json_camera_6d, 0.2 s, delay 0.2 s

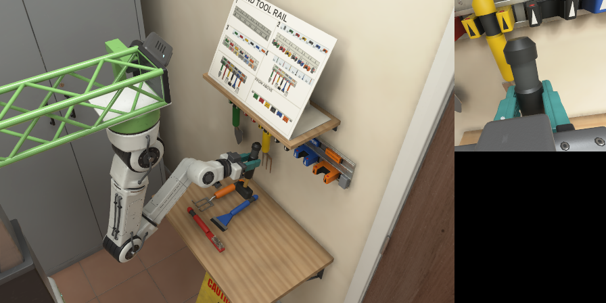R 93 30 1518, 79 -20 58, 58 55 -60, 33. Base. Camera 1375, 0 -74 -68
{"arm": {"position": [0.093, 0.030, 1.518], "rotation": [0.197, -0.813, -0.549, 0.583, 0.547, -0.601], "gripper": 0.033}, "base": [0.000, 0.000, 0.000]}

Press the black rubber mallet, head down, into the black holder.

{"arm": {"position": [0.156, 0.010, 1.485], "rotation": [0.007, -0.743, -0.670, 0.584, 0.547, -0.600], "gripper": 0.000}, "base": [0.000, 0.000, 0.000]}
